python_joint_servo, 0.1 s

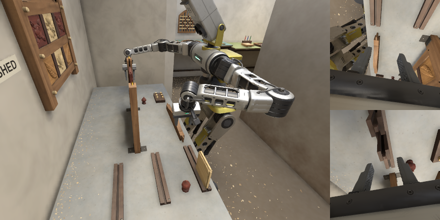R joints 84 58 -97 55 109 -80 -97, 501 -453 160, 0 25 -97, -100 -1 0, 50. L joints 107 97 -108 125 109 -84 -68, 282 325 237, -7 -37 -93, 99 -10 -4, 55. Torso joints 386. Base. Camera 509 930 695, -19 -83 -53, -98 21 3
right.servo_j([1.461, 1.021, -1.686, 0.957, 1.898, -1.392, -1.693])
right.gripper.move(0.050)
left.servo_j([1.875, 1.696, -1.888, 2.183, 1.900, -1.470, -1.189])
left.gripper.move(0.055)
torso.move(0.386)
base.move(0.000, 0.000, 0.000)

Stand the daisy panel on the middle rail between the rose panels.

left.servo_j([1.923, 1.836, -1.967, 2.190, 1.722, -1.542, -1.267])
